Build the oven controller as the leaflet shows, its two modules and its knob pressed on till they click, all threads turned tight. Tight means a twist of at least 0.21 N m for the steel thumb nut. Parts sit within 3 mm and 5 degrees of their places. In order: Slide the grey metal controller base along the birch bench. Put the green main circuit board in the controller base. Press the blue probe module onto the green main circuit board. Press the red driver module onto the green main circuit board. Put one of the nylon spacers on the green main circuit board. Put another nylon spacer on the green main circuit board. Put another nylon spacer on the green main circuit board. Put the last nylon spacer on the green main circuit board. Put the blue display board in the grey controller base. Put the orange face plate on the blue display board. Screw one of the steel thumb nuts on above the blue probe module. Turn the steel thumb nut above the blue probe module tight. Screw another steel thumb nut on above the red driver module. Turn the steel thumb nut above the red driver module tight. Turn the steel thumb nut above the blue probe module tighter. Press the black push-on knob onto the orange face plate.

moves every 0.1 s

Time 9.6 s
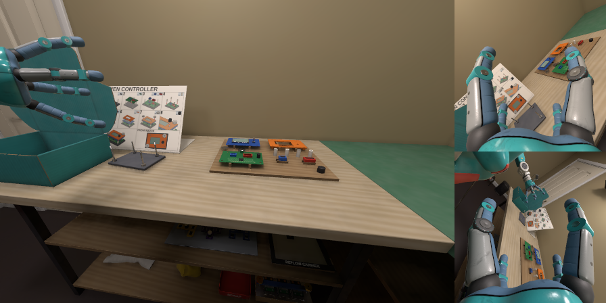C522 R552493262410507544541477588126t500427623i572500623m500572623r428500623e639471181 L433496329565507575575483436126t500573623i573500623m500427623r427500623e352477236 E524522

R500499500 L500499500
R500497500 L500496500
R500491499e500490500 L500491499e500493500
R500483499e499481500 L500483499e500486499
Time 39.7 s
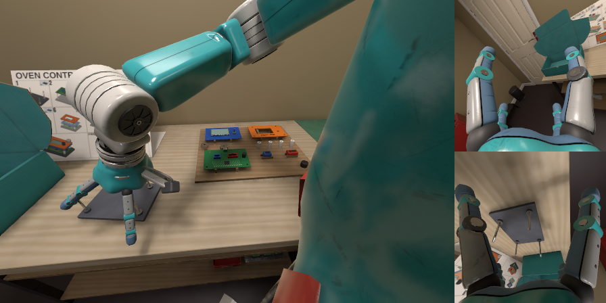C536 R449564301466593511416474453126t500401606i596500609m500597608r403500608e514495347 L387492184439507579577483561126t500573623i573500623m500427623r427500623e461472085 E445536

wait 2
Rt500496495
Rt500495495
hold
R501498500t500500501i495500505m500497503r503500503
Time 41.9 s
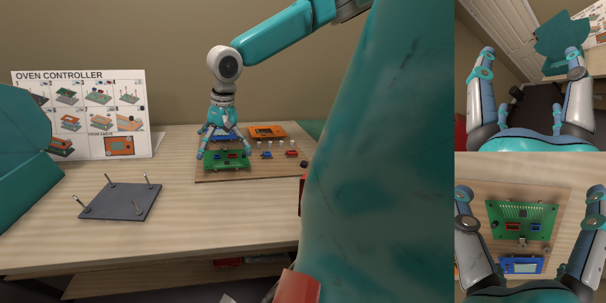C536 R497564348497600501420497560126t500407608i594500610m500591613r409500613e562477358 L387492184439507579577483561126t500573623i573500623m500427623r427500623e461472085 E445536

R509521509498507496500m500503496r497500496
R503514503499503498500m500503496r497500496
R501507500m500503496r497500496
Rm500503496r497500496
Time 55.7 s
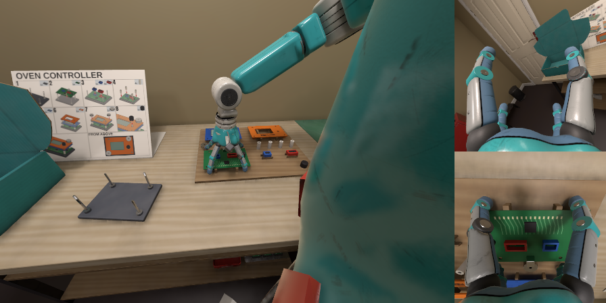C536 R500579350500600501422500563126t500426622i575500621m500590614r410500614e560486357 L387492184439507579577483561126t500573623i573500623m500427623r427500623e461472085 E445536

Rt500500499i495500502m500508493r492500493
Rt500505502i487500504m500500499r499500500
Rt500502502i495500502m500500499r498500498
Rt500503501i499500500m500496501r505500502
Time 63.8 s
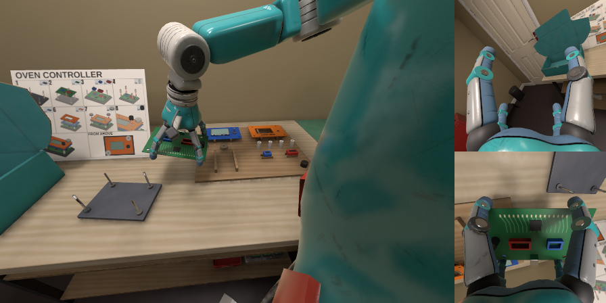C536 R468554333477596515431473568126t500424621i576500621m500576621r424500621e543486357 L387492184439507579577483561126t500573623i573500623m500427623r427500623e461472085 E445536

R454499472495502499500i484498505r515498505
R453501472493501495500i484498505r515498505e445509485
R454504474492501490500i484498505r515498505
R456508475493502486500i484497505r515497505
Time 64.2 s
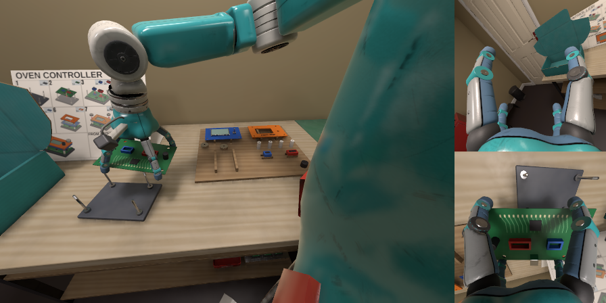C536 R448555322485599506432485571126t500424621i576500621m500576621r424500621e520491351 L387492184439507579577483561126t500573623i573500623m500427623r427500623e461472085 E445536

R462513477494501487500i484497505m501484505r515497505
R470516482496501491500i484497505m501484505r515497505
R483516490498501495500i484497505m501484505r515497505
R493513496i484497505r515497505
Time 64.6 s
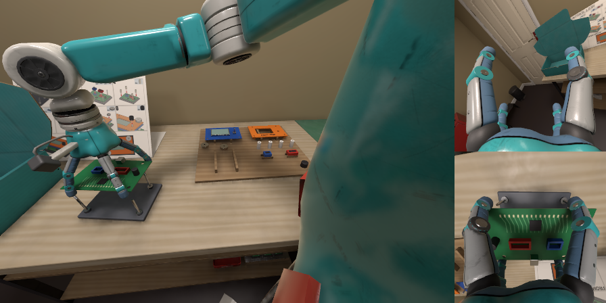C536 R435562314500600500432501573126t500424621i576500621m500576621r424500621e502495339 L387492184439507579577483561126t500573623i573500623m500427623r427500623e461472085 E445536

R499508499i484497505m501485505r515497505
Ri484497505m501485505r515497505
Ri484497505m501485505r515497505
Ri484497505m501485505r515497505
Ri484497505m501485505r515497505
Rt500511504i484497505m501485505r515497505
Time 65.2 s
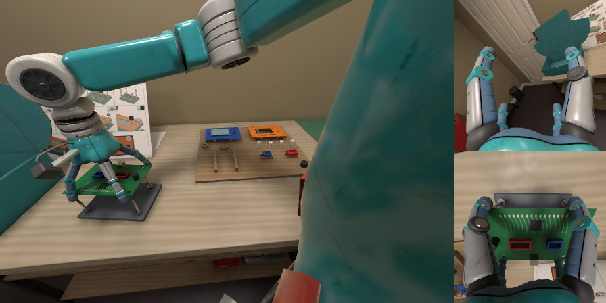C536 R435564313500600500432500573126t500425621i576500621m500576621r424500621e501497338 L387492184439507579577483561126t500573623i573500623m500427623r427500623e461472085 E445536

Ri484497505m501485505r515497505
Ri484497505m501485505r515497505
Ri484497505m501485505r515497505
R500501499i484497505m501485505r515497505
R501503498i484497505m501485505r515497505
R501505498500501500500i484496505m501485505r515496505
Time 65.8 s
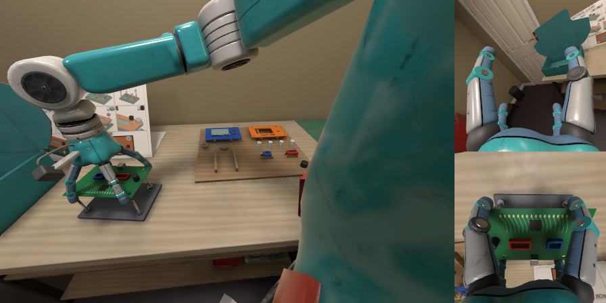C536 R435566313500600500432500573126t500425621i576500621m500576621r424500621e501497337 L387492184439507579577483561126t500573623i573500623m500427623r427500623e461472085 E445536

R501505498i484496505m501485505r515496505
R501504499i484496505r515496505
R501504499501500500500i484496505r515496505
R500504500i484496505m501486505r515496505
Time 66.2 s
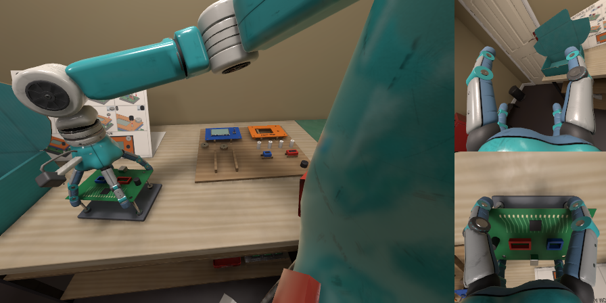C536 R435568312500600500433500574126t500425621i576500621m500576621r424500621e501498337 L387492184439507579577483561126t500573623i573500623m500427623r427500623e461472085 E445536

R500503500i484496505m501486505r515496505
Ri484496505r515496505
Ri484496505r515496505
Ri484496505r515496505
Ri484496505r515496505
R500500499i484496505r515496505
R500506500i484496505r515496505
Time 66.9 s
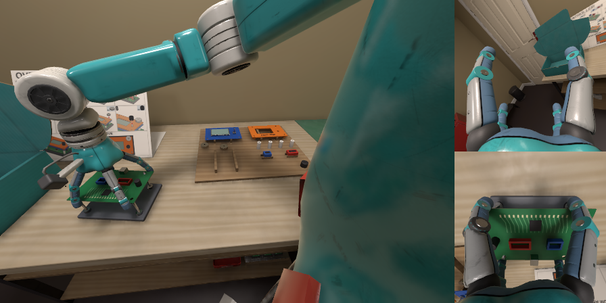C536 R435569312500600500433500574126t500425621i575500621m500576621r424500621e501499336 L387492184439507579577483561126t500573623i573500623m500427623r427500623e461472085 E445536

R501513500i484496505r515496505
R501517500i484496505r515496505
R500518500i484496505r515496505
R500515499i484496505r515496505
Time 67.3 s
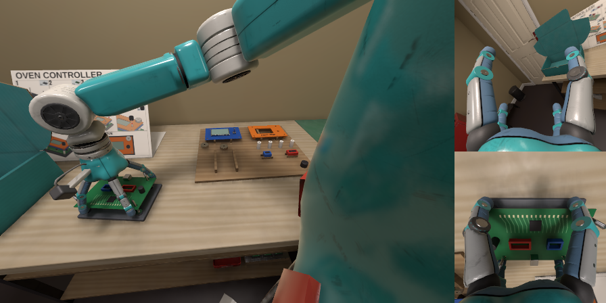C536 R435576313500600500433500574126t500425621i575500621m500576621r424500621e501503334 L387492184439507579577483561126t500573623i573500623m500427623r427500623e461472085 E445536

R501512499i484496505r515496505
R501508499i484496505r516496505
Ri485496505r515496505
Rt500512504i485496505r515496505
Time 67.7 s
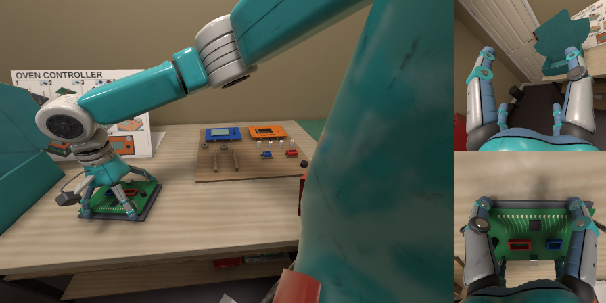C536 R435579312501600500432501574126t500424621i575500621m500576621r424500621e500504332 L387492184439507579577483561126t500573623i573500623m500427623r427500623e461472085 E445536

Ri485496505r515496505
R501501500t500509503i489497504m500490504r511497504
Rt500503501i496499501m500497501r504499501
R501502500t500499500i501500500m500501500r499500500
Rt500498499i502500500m500502499r498500499
R501499499t500498498i503500499m500503498r497500498
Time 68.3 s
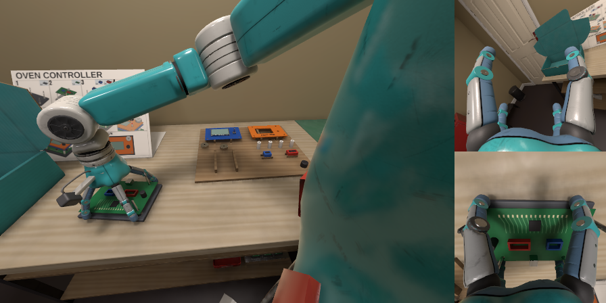C536 R435580313501600500432500574126t500421619i578500620m500579620r422500619e500504332 L387492184439507579577483561126t500573623i573500623m500427623r427500623e461472085 E445536

R501494499t500497497i503500498m500504497r496500497
R501486500t500491494i512500491m500510492r489500492
R500475500i509500494m500508495r487500491
R500469500t500496497i506500496m500504497r491500494e500484510
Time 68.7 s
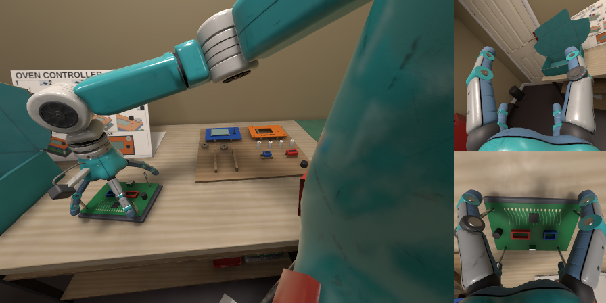C536 R435573312500600500433500574126t500413614i587500614m500587614r411500612e501502334 L387492184439507579577483561126t500573623i573500623m500427623r427500623e461472085 E445536

R500469500i501500499r499500500e500483510
R501474500t500501500r502500502e500486508
R501484499i499500500
R501493500t500500501
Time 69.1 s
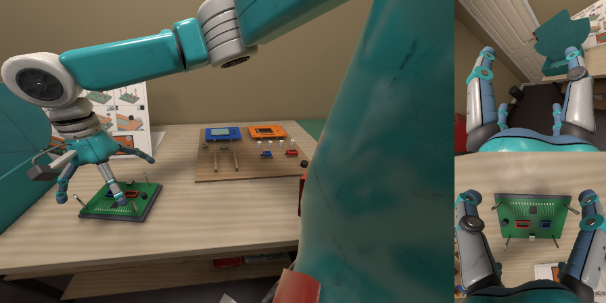C536 R435564312500600501433500574126t500413613i587500614m500586614r412500614e501496338 L387492184439507579577483561126t500573623i573500623m500427623r427500623e461472085 E445536

R500498500r501500501
hold
hold
hold
R504493501500499501500t500509506i493500505m500493505r510500506
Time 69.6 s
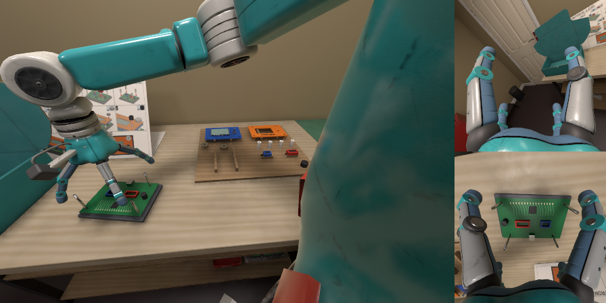C536 R435564312500600500432500574126t500413615i586500614m500586614r413500615e501496338 L387492184439507579577483561126t500573623i573500623m500427623r427500623e461472085 E445536

R510486504500498502500t500513508i489500507m500489507r513500508
R522482509501496504500t500513508i490500507m500490507r513500508
R533483514503494506500t500510504i490500506m500490506r512500505
R542486518505492510500t500508501i490500503m500490503r512500502
